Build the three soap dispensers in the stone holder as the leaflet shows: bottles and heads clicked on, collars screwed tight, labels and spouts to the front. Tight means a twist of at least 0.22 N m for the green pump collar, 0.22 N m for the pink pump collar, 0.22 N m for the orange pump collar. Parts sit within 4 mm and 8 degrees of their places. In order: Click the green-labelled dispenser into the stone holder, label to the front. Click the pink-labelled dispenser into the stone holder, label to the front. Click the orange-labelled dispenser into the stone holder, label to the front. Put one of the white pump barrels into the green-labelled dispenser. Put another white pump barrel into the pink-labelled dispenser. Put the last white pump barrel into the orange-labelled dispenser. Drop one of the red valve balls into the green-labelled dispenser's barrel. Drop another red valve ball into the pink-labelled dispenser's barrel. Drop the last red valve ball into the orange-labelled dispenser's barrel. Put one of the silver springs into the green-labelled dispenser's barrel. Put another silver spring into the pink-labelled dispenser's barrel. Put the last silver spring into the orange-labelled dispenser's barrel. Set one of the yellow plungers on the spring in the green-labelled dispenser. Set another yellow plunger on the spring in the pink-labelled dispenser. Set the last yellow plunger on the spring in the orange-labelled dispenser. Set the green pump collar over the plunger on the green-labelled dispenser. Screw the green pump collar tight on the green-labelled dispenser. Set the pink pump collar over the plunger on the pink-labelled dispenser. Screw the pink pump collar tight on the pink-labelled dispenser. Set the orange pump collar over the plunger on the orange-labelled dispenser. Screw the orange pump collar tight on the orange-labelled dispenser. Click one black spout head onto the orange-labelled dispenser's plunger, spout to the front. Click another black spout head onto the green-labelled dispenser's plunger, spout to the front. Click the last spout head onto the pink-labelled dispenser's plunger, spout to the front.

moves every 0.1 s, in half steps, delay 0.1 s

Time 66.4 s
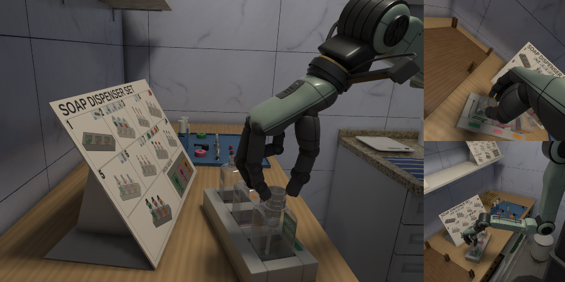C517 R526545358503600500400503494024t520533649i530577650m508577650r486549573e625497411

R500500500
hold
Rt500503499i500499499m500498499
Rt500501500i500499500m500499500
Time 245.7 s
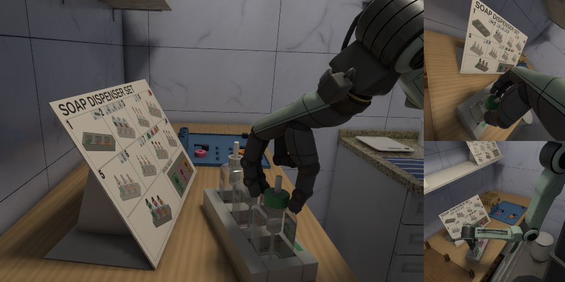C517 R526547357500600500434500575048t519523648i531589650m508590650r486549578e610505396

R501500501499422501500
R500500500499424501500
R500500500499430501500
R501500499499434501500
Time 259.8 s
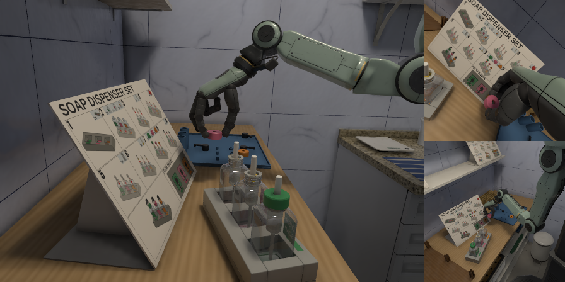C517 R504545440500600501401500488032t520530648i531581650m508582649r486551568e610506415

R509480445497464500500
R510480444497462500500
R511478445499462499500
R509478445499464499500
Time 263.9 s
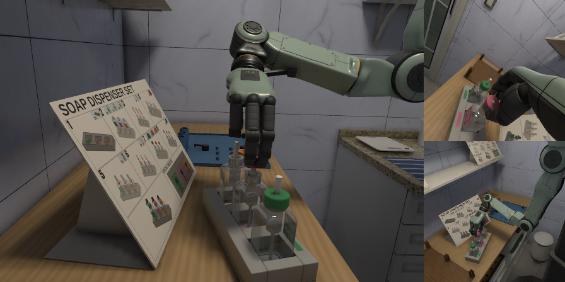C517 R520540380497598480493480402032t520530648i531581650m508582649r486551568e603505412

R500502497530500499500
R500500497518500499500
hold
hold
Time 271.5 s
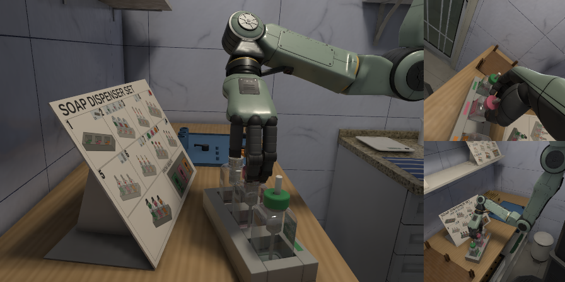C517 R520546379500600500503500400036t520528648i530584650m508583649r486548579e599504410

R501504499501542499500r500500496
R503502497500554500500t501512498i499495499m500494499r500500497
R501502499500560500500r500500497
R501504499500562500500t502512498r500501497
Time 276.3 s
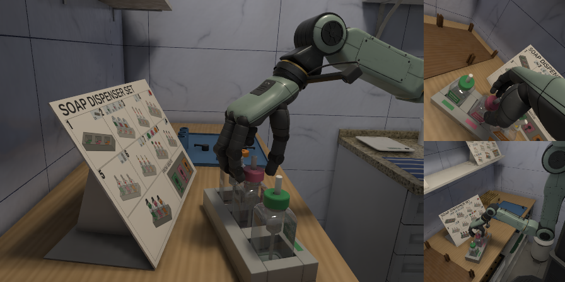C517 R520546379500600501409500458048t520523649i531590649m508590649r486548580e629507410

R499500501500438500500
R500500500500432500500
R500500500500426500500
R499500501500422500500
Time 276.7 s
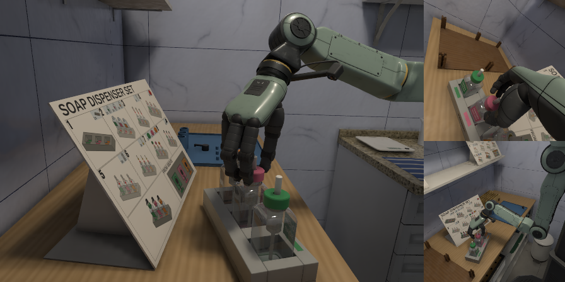C517 R520546379500600500438500421048t520523649i531590649m508590649r486548580e619507409

R499500501500420497500t500501500
R500500500500432497500t500505500i500497500m500496500
R500498500501450499500i500493500
R501500501501472499500t500505500i500496500m500496500
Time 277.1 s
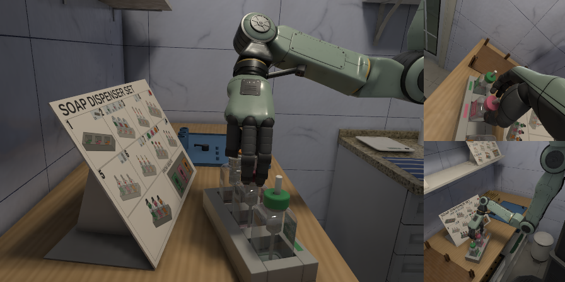C517 R520546379499600500490500400046t520524649i531589649m508589649r486548580e603505410

Rt500504500i500496500m500496500
Rt500499500i500496501m500496501
Rm500496501
R499500499500500500500t500504499i500501500m500500499r500500499
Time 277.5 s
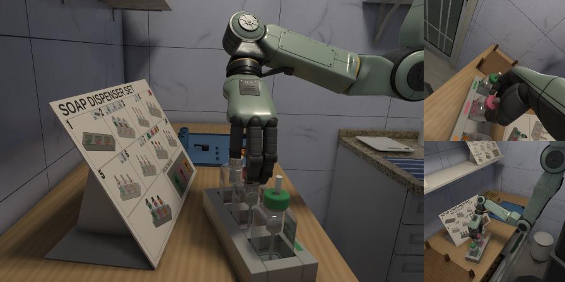C517 R520546379500600500503500400036t520528649i531583650m508583650r486548580e599504410

R499502499500506500500t500511498i499498499m500497498r500501497
R500504500500518500500t501516497i499496498m500495498r500500496
R503504500500534500500r500500496
R501502499500550500500r500500497
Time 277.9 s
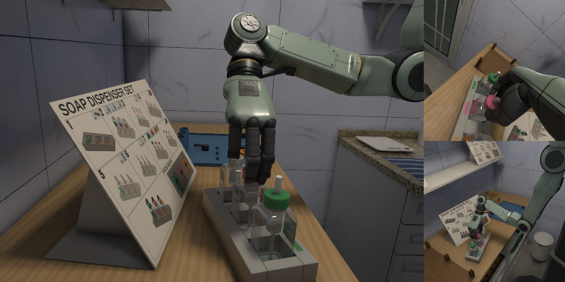C517 R520546379500600500497500400033t519529648i530582650m508582649r486549577e600504410

R501502499500560500500t502512498r500500497
R501504499500562500500r500501497
R501504499500562500500r500501497
R500502497500562500500r500501497
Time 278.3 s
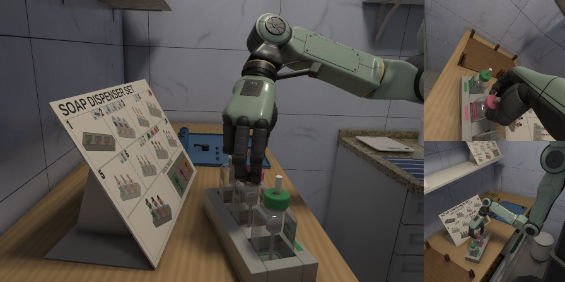C517 R520547380500600500457500410032t519530648i531582649m508582649r486549573e612506409

R500504497500562500500
R501504499500562503500r500501497
R501504499500562503500
R500504497500560500500
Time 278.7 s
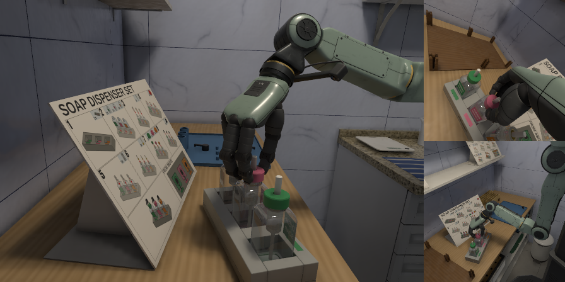C517 R520547380500600500421500439032t519530649i531582649m508581649r486550569e624507409

R500504497500558500500r500501499
R500504497500558500500
R500504497501556501500
R500504497501558501500
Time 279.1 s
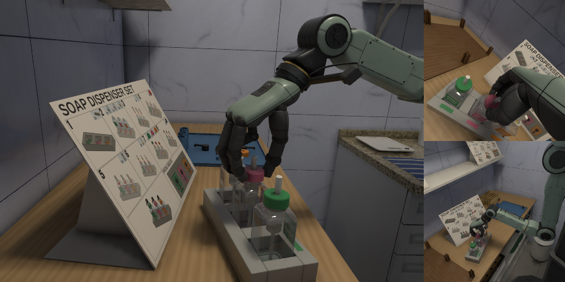C517 R520547380501600500402501479032t519530649i531582649m508582649r486551568e630507411

R500504497500558500500
R500504497500560500500t503512497
R500504500500562500500
R499504499500562500500
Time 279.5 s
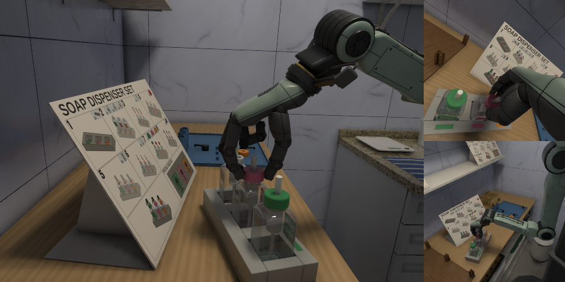C517 R520547379500600500402500522032t518530648i531582649m508582649r486551568e628507411

R499504499501562499500
R499504499501562499500
R499504499501562499500
R499502499501562499500
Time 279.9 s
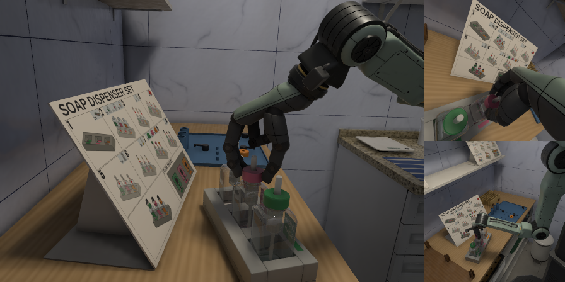C517 R520547379500600500423500563032t519531648i531582649m508582649r486551567e619507407

R499502499501558499500t502508499i500497500m500496499
R499502499501548499500t501502500i500499500m500499500
R500502500500534500500t500499500i500501500m500501500
R500502500500518500500
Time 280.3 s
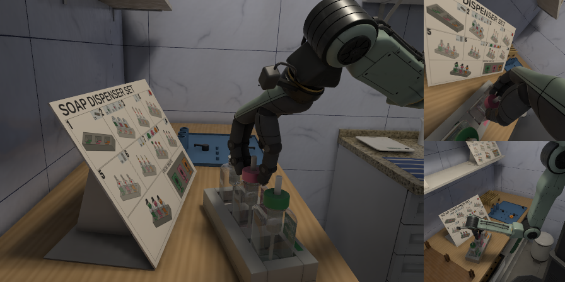C517 R520547379500600500455500589033t519530648i531582650m508582649r486551567e609506400

Rt500499500i500501500m500501500
R500502500i500501500m500501500
Rt500497500i500504500m500503500
Rt500495500i500505500m500505500r500498504
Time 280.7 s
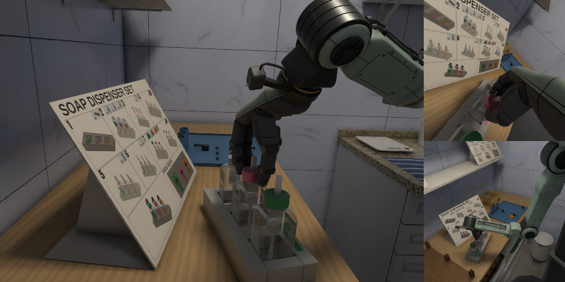C517 R520547379500600500462500593036t519528648i531584650m508584649r486551567e607505399

Rm500505500r500499506
Rr500499506
R500498500499488499500t501498500i500501500r500499507
R500496500499470499500r500499506
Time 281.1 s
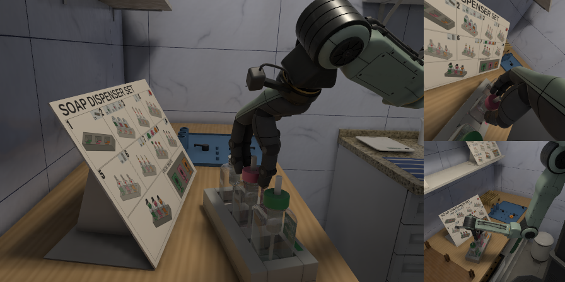C517 R520547379500600500462500593046t519524648i531589650m508589650r486550573e607505399

R501496501500450500500t500499500r500499504
R501498501499432501500r500499502
R501500501499424501500
R501500501500424503500r500500501
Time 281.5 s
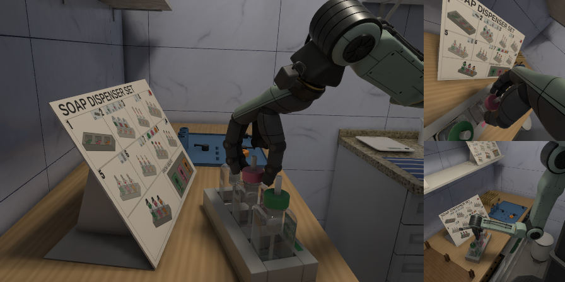C517 R520547379501600500432501573048t519523648i531589650m508590650r486548579e615507404

R501500499500428503500
R500500500499432501500
R500500500499436501500
R500500500499440501500
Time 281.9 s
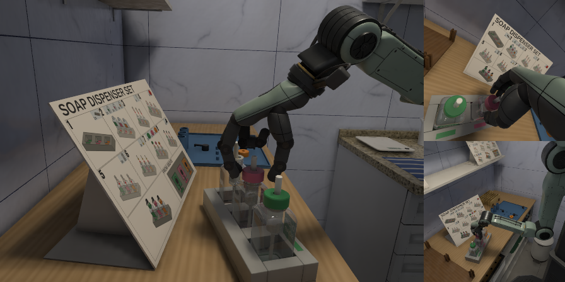C517 R520547379501600500404501527048t519523648i531589650m508590650r486548580e627507411

R500500500499444501500
R500498500499444501500
R500500500500444500500
R499500501500444500500
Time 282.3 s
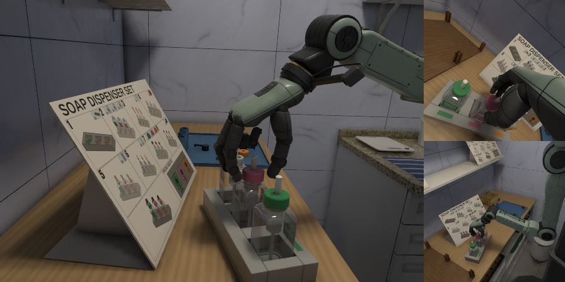C517 R521546379500600500401500483048t519523648i531589650m508590650r486548580e630507411

R499500501500444500500
R500500500500442500500
R500500500499438499500
R500500500499434499500
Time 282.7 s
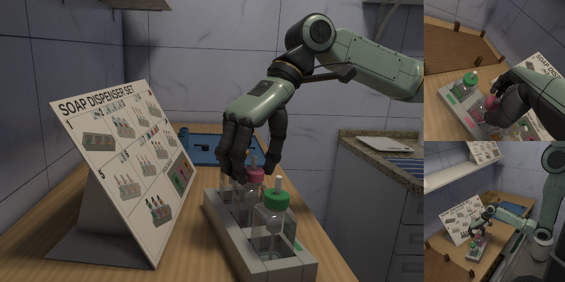C517 R520546379500600501418500443048t519523648i531589650m508590650r486548580e626507410

R499500501500428500500
R499500501500424500500
R499500501499422499500
R500500500500428497500t500503500i500498500m500497500
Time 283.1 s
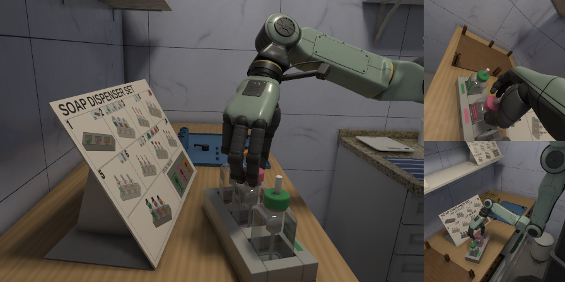C517 R520547379499600500459500409048t519523648i531589650m508590650r486548580e613507409

R500500500501442499500t500505500i500496500m500496500
R500500500501462499500i500496500m500496500
R501498501501484499500t500504500i500496500m500496500
Rt500498500i500496500m500496500
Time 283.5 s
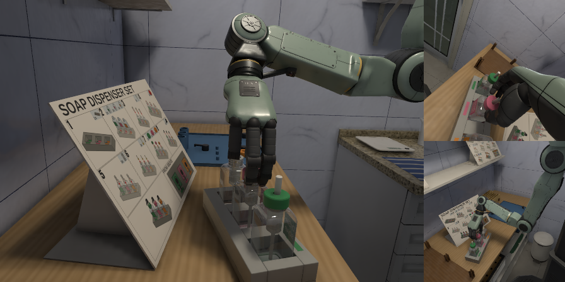C517 R520547379500600500501500400040t520526648i531586650m508586649r486548580e599504409

R500500500t500498500i500496500m500496500
Rt500503500i499500500m500499500r500500499
Rt501509499i499499500m500498499r500500497
R500502500500512500500t501513498i499497499m500497499r500500496
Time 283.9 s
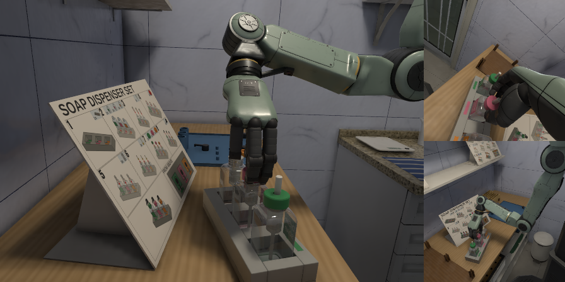C517 R520546379500600500503500400037t519526649i531582650m508582650r486548580e599504409

R500504500500526500500t501513497i500495499m500496498
R501504499500540500500i500495499m499495499r500500497
R501504499500554500500r500500497
R501504499500560500500r500500497
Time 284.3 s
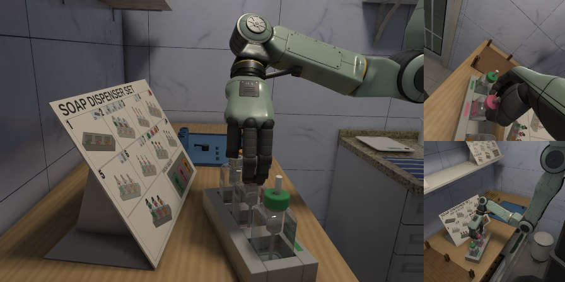C517 R520547379500600500485500401032t519530648i531581649m508581649r486548576e604505410

R501504499500562500500r500501497
R501504499500562500500r500501497
R501504499500562500500
R501504499501562501500t503512498r500501497
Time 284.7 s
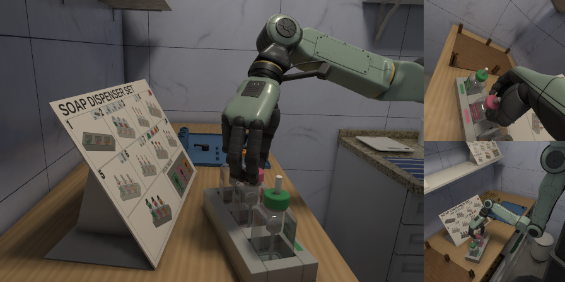C517 R520547379501600500443501418032t518530648i531581649m507581649r486549571e617507409

R500504497501562501500
R500504497501560501500
R501504499500558500500r500502498
R501504499499558501500
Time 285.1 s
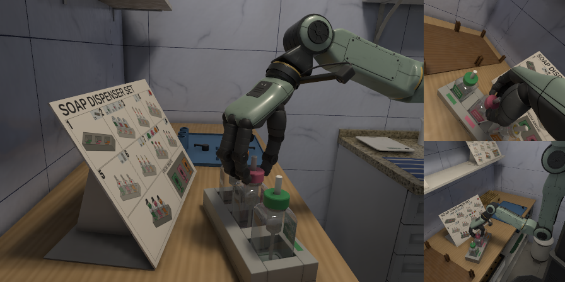C517 R520547379501600500412501452032t518530648i531581649m507581649r486550569e627507410

R500504497501558501500
R501504499501556501500
R501504499500556500500
R499504499500558500500
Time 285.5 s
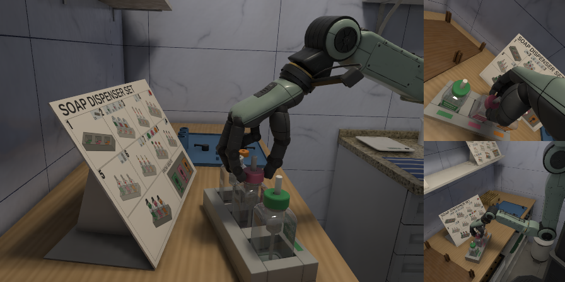C517 R520547379500600500400500493032t518530648i531581649m507581649r486552567e630507412

R499504499501560499500
R500504500501560499500
R499504499501562499500
R499504499501562499500
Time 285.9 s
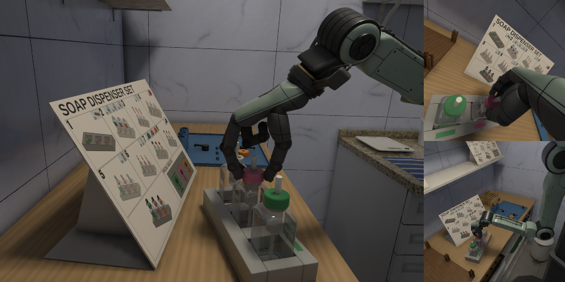C517 R520547379500600500407500536032t519530648i531582649m507581649r486552567e625507410

R500504500501562499500
R500504500501562499500
R499504499501562499500t504511498i499494499
R500504500501556499500t502506499i499497499m500497499
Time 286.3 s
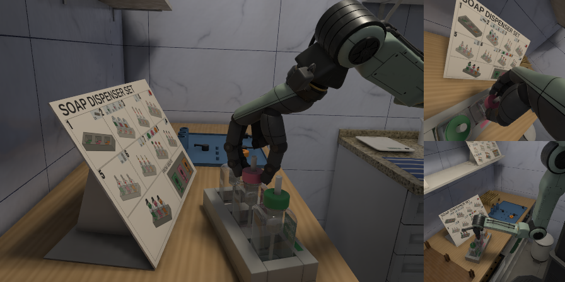C517 R520547379500600500433500574032t519530648i531582649m507581649r486552567e616507404

R501504499500544500500t500501500i500499500m500499500
R500504500500528500500t500499500i500501500m500501500
R500502500500514497500t500499500
Rt500499500i500501500m500501500
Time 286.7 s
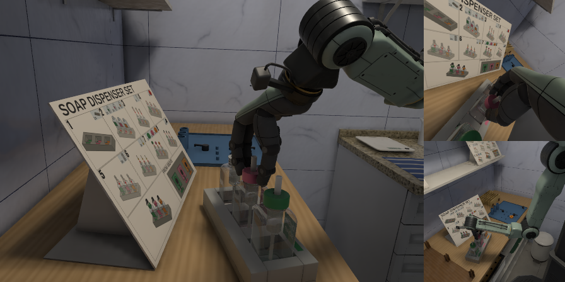C517 R520547379499600500460500592034t519529648i531582650m507582650r486552567e608505399

Rt500499500i500501500m500501500
Rt500496500i500505500m500505500
Rt500495500i500506500m500506500r500498505
Rr500498506
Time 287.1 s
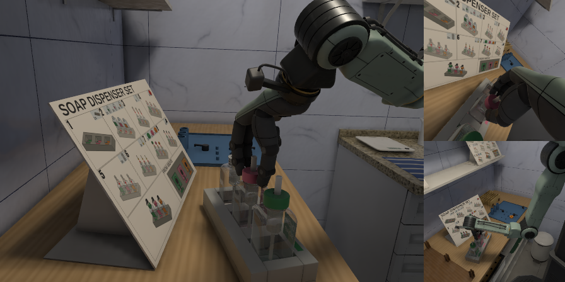C517 R520547379500600500463500593038t519527648i531585650m508584650r486552567e607505399

R500500500500496500500t501497500r500499506
R500498500500480500500m501501500r500499507
R500496500500460500500r500499506
R501498501500436500500r500498505
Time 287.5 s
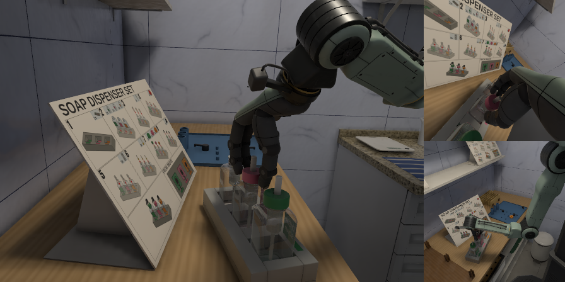C517 R520547379500600500456500590047t519523648i531589650m508589650r486550575e608505399

R501498501499420501500r500499502
R501500501499420501500
R501500501499426501500
R500500500499432501500
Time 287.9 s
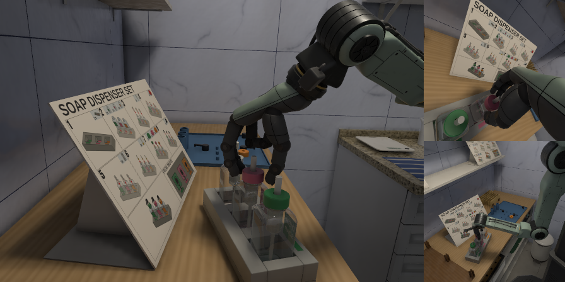C517 R520547379501600500416501555048t520523648i531589650m508590650r486548579e621507408

R499500499499436501500
R500500500499440501500
R501500501499442501500
R500500500499444501500
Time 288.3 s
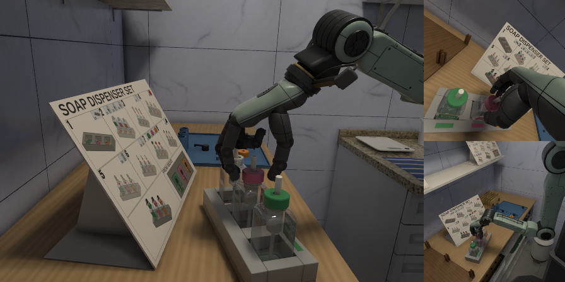C517 R520547379501600501400501508048t520523648i531589650m509590650r486548579e629507411

R500500500499444501500
R499500501499444501500
R499500501499444501500
R500500500500444500500
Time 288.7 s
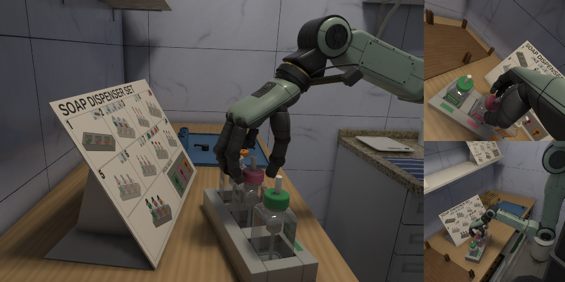C517 R520547379500600500406500466048t520523648i531589650m509590650r486548579e630507411

R500500500500442500500
R500500500499438499500
R499500501499434499500
R499500501500426500500
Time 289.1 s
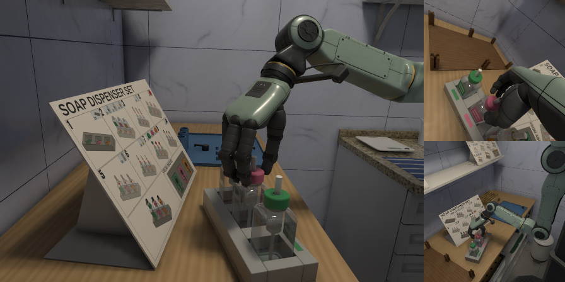C517 R521547379500600500430500429048t520523648i531589650m509590650r486548579e622507409

R500500500501420499500
R500500500501416499500
R499498501501414499500m500499500
R499498501500426497500t500504500i500496500m500496500
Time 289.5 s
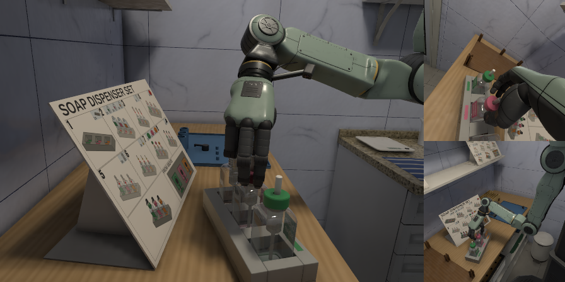C517 R520547379499600500482500402048t520523648i531589650m509590650r486548579e606506410

R500500500500446497500t500507500i500493500m500492500
R503500500501470499500t500510500i500490500m500490500
R503500500501488499500t500503500i500499500m500499500
Rt501509498i499498499m499498498r500500498
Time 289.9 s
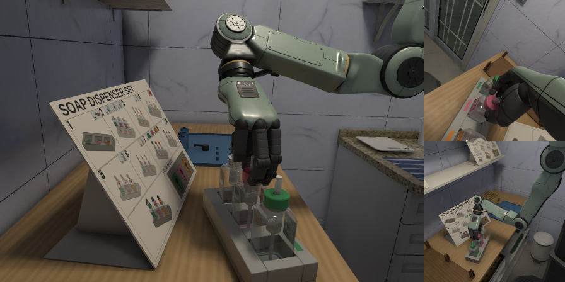C517 R520547379500600500524500403035t520528648i531583650m509582650r486548579e593502409

Rt501518495i499495498m499494497r500500496
R499500499500502500500t502520495i499493498m499492497
R500502497500512500500t502521495i499491499m500491498r500500496
R500506497500524500500m500490498r500500497
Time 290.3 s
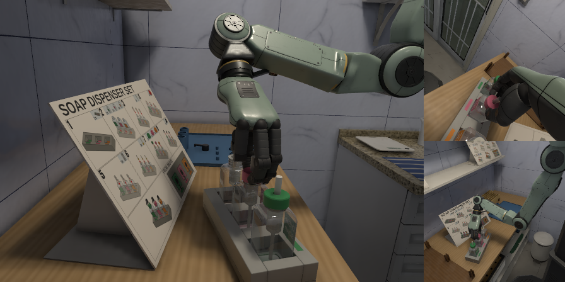C517 R520547380500600500525500403032t520531648i530581649m508581649r487548576e592502409

R500506497500540500500t501521495r500500497
R499506499500554500500i499492498r500501497
R499506499500562500500t501522494i499493498m500492497r500501497
R500506500501564501500
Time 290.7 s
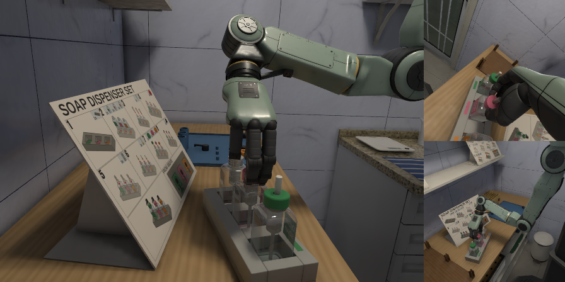C517 R520547379500600500497500400031t520530648i530580649m508580649r486549572e600504410

R500506500503562500500r500501497
R500506500501562499500
R500506500500562500500
R500506500501562501500r500502499
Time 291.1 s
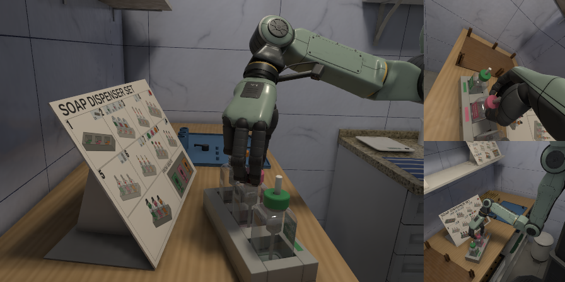C517 R520547379501600500453500412031t519530648i530580649m508580649r486550568e614507409

R500506500501564501500
R501506499500564500500
R500506500500560500500
R500506500500558500500
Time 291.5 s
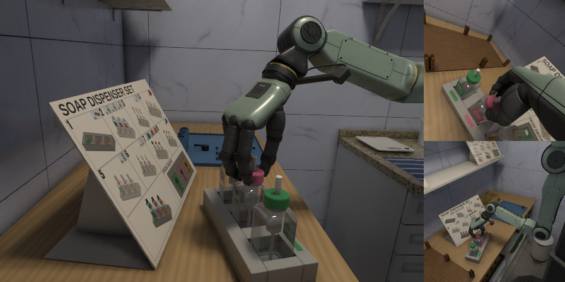C517 R520547379500600500418500443031t519530648i530580649m508581649r486552567e626507410

R500506500501556499500
R500506500501556499500
R500506500503558500500
R500506500501558501500
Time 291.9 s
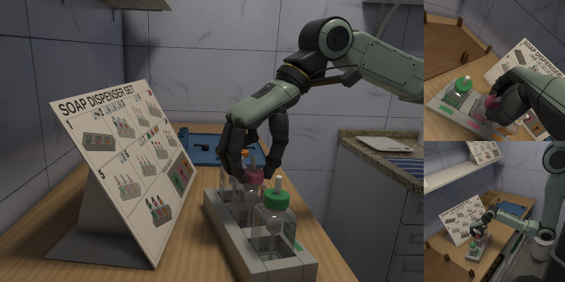C517 R520547379500600499402500481031t519530648i530580649m508581649r486552567e630507411

R500506500500556500500
R501506501500558497500
R501508501501562499500
R500508500501562499500
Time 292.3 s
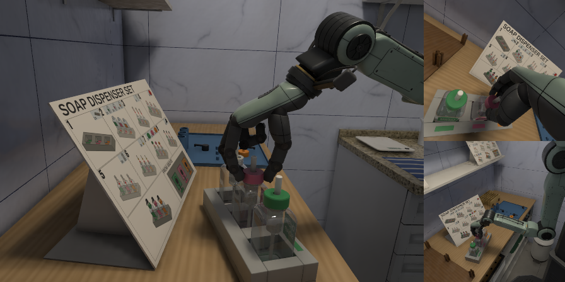C517 R520547379500600499403500524031t519531648i531580649m508581649r486552567e628507411

R501508501501562499500t504521495
R501510501500564497500
R501510501500560497500
R503508503500548497500t509520495m499489497
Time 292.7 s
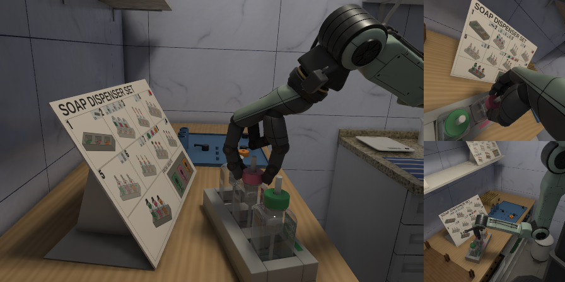C517 R520548379499600499424500565031t515531648i531580649m508582649r486552567e619507407

R503508503501534499500
R503506503501518499500t510520495i498492498
hold
hold
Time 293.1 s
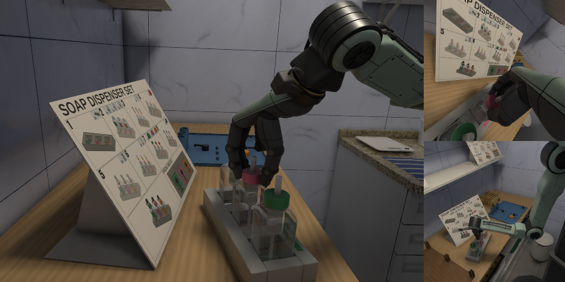C517 R520548379499600500442500581030t515532648i531580649m508582649r486552567e613506403

R503508503t507513498i499495499m499492498
Rt502503500i500499500m500498500
R503508503t500499500i500501500m500501500
R503510503
R501508501i500501500m500501500
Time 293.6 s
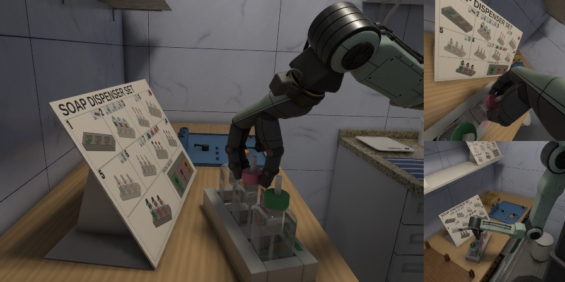C517 R520549379500600500442500582034t515530648i532581649m508583650r486552567e613506403

R501504499500502500500t500499500m500501500
R501502499t500497500i500503500m500504500
Rt502493500i499507500m500506500r500498504
Rt503494500i499508500r500497507
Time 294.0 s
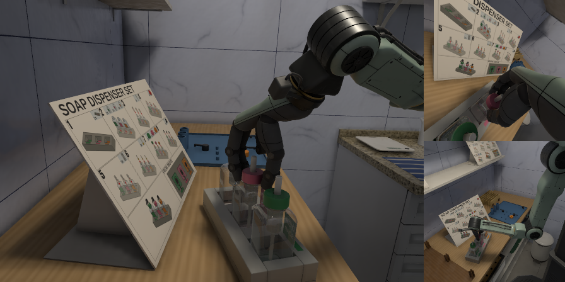C517 R520550379500600500443500582038t515528648i532584650m508586650r486552567e613506402

Rt503496500i499505500r500497508
R500496500t502499500i500501500r500499507
R500472500r500500505
R499444501t501500500r500500503
